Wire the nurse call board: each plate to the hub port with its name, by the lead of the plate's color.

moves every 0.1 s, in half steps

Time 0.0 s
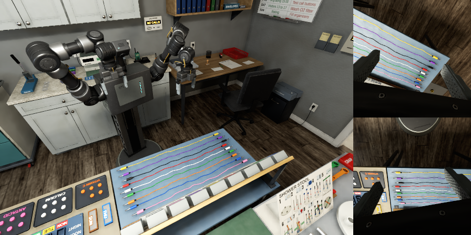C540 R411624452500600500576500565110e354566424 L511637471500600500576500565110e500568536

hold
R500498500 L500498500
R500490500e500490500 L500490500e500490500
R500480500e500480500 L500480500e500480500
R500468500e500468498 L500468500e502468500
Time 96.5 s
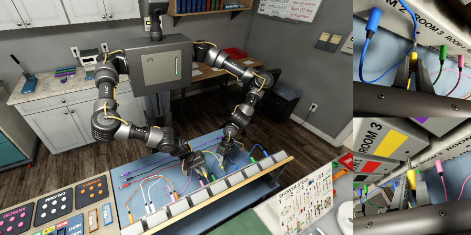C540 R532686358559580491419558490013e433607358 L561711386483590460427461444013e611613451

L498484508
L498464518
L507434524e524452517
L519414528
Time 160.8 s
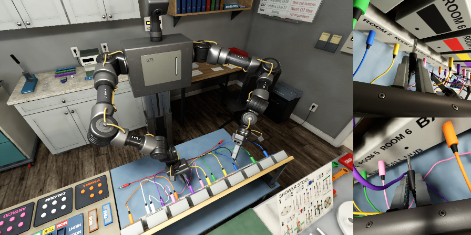C540 R510711360542590489411538477012e429615359 L574686379470580449443442442013e620600464

hold
R498500500
hold
hold
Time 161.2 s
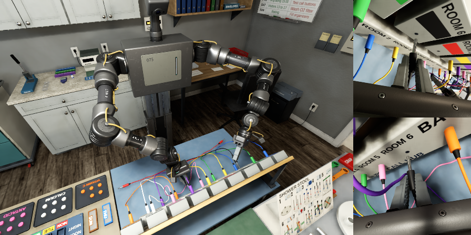C540 R510711360542590488411538476012e429615359 L574686379471580448443442442013e620600464

hold
R500500498 L502502498
R500500494502502500500 L504502496
R502504490 L506506492500502500500
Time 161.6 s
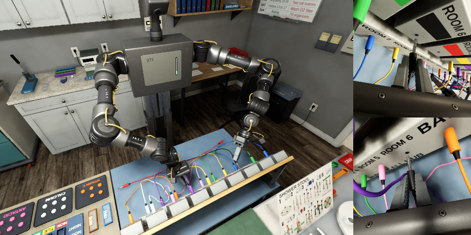C540 R510711360542590489411538477012e429615359 L575687379471581448443442442013e620600464

R506508484 L508508486
R510512478500500502500 L510512478
R513512474 L511512474
R511514470 L513514472
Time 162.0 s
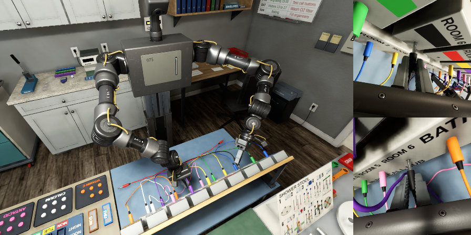C540 R512713356541591489410538477013e431616360 L576689375470581449443442442013e619602461

R511514472 L513514472
R511516470 L513514470
R515518464 L517516466
R517520460 L517520462
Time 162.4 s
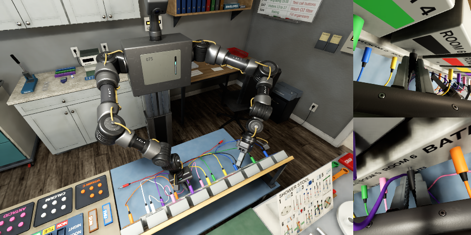C540 R514714353541591490410538477013e434617361 L578690373469581450442442442013e617603457

R515518464500502500500 L517518466500498500500
R511514470 L513514472
L513514472500498500500
R509512474500502500500 L510512478
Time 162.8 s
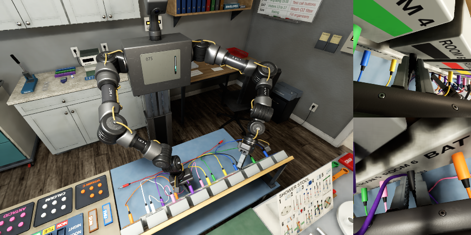C540 R514715352541591491411538477013e435618362 L579691371468581450443442442013e616604455

R506506484 L506506488500498500500
R500502494 L500502496
R498500498 L498500502500500500500
R498498500500500500500 L498498504
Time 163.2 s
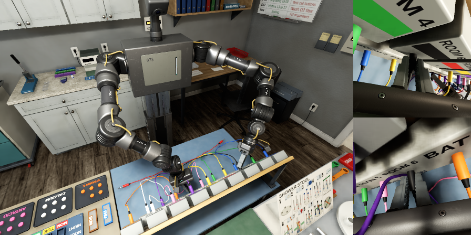C540 R514715352541591491411538477013e434617361 L579691371468581451443442442013e617603457

hold
hold
R498498500500502500515 L498498502500500500514
L498498504
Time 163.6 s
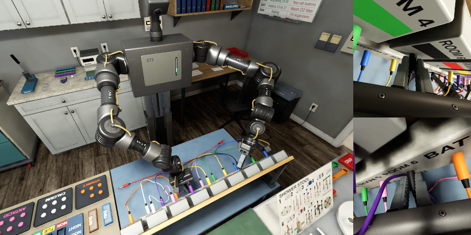C540 R514715352541591491411538477013e433617361 L579691371468581451443442442015e617603457

R498498500500500500500
L498500502
R498500500
R492490508 L498490512
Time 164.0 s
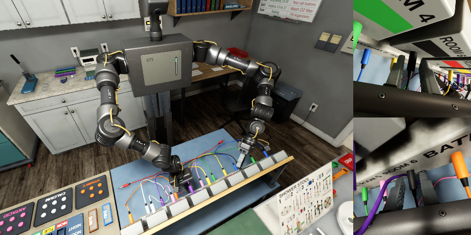C540 R514715352541591491411538477028e433617361 L578691372468581451443442442027e617603458

R482474522 L495474532
R471458545502502502500 L487456560504496500500
R459448565504506504500 L478446584510490500500
R454446577506512508500 L476456601518482498500
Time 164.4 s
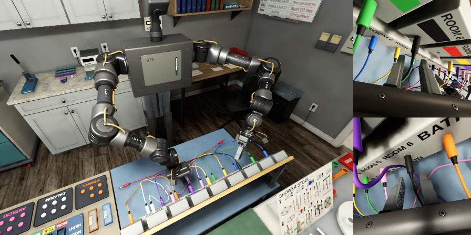C540 R509708360540591491410538479028e427613358 L576684382469582452445444439027e621598466

R450448579506516512500e486466488 L480482608526476497500e517470536
R440456571506520514500e492466490 L490506604530474497500e508478520
R425466564508522516500e488468490 L496520596532472495500
R409478552508524518500e480474490 L498528590532472493500
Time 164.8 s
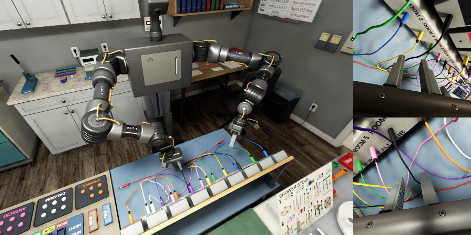C540 R497699374532594490405531492028e424607356 L573682402478590463455457421027e624594472

R399486540508526518500e476478493 L498528586530472493500
R391494528506530520500 L498528584530472491500
R388500520506530520500 L500526584530470489500
R390504510504530520500 L500526580528470487500
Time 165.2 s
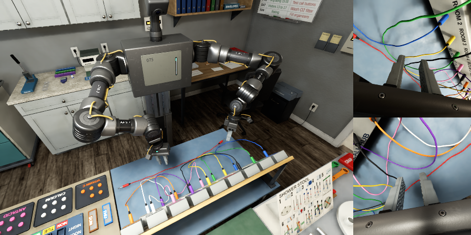C540 R477697380518598490403519511028e418604355 L573688419489597479471476407027e623594469

R392506504502532520500 L502526578524470485500
R392504498500532520500 L500528580524470483500
R392504490498532520500 L500528580520470482500e481512452
R394504482496532518500 L500528578518468480500
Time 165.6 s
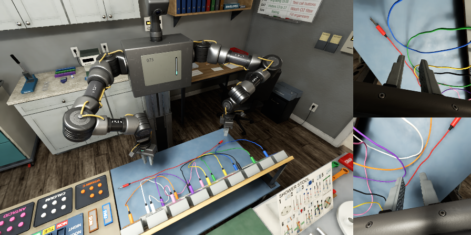C540 R456698380504599488405507531028e410602354 L573693434503600493489493401027e620596462

R395504476494532518500e456486499 L500528578514468480500
R395506470492530516500e452488503 L502532572512466480500
R395510464490530516500e448492505 L506538570510466478500
R405526464488530514500e454510509 L511546554508466478500
